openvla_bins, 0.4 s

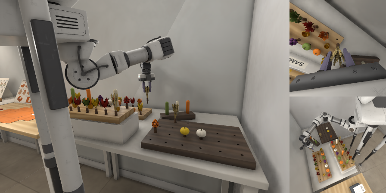R 17 -45 1062, 4 97 22, 93 -12 36, 35. Base. Camera 382, -5 -97 -23

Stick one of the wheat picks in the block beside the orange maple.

126 146 136 127 128 128 69 128 128 128
